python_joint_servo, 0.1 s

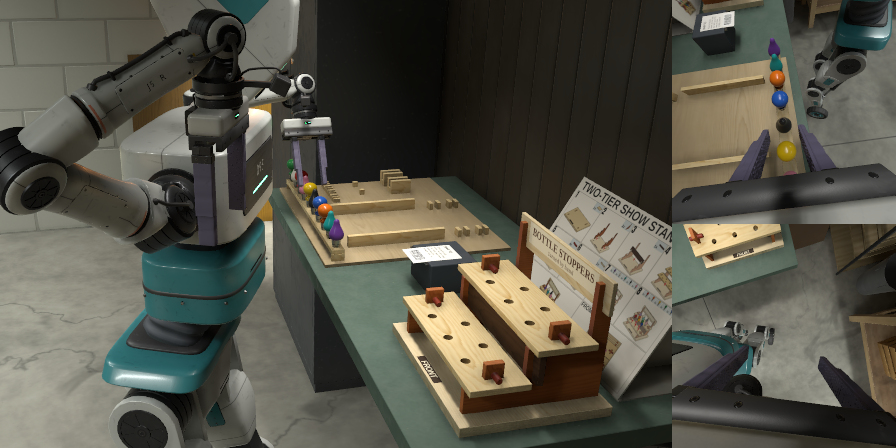R joints 28 121 28 121 150 -115 46, 179 -320 372, 0 0 -100, 0 -100 0, 128. L joints 91 129 -88 86 118 -102 -105, 130 596 120, 21 -46 -86, -91 -41 0, 52. Torso joints 386. Base. Camera 504 -1325 786, -15 92 -37, 99 17 2
right.servo_j([0.482, 2.110, 0.493, 2.109, 2.620, -2.010, 0.801])
right.gripper.move(0.128)
left.servo_j([1.589, 2.251, -1.532, 1.500, 2.066, -1.776, -1.829])
left.gripper.move(0.052)
torso.move(0.386)
base.move(0.000, 0.000, 0.000)

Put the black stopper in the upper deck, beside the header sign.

left.servo_j([1.589, 2.250, -1.533, 1.505, 2.064, -1.773, -1.824])
